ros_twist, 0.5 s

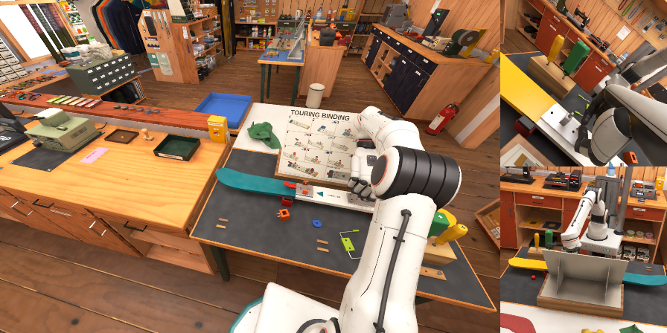R 583 -68 105, -7 1 -100, -96 -27 7, 0, tips 24 53 155, 26 77 157, 9 63 92, -14 60 82, -31 59 74. Base. Camera 19 185 700, 66 25 -70, 36 -93 0

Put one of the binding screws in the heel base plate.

twist: {linear: {x: 0.002, y: 0.000, z: -0.003}, angular: {x: 0.00, y: 0.00, z: 0.00}}
gripper: {position: 0.000}
thumb: {thumb_x: 0.000, thumb_y: 0.000, thumb_z: 0.000}
index: {index_x: 0.000, index_y: 0.000, index_z: 0.000}
middle: {middle_x: 0.000, middle_y: 0.000, middle_z: 0.000}
ring: {ring_x: 0.000, ring_y: 0.000, ring_z: 0.000}
little: {little_x: 0.000, little_y: 0.000, little_z: 0.000}
cmd_vel: {linear: {x: 0.000, y: 0.000}, angular: {z: 0.000}}
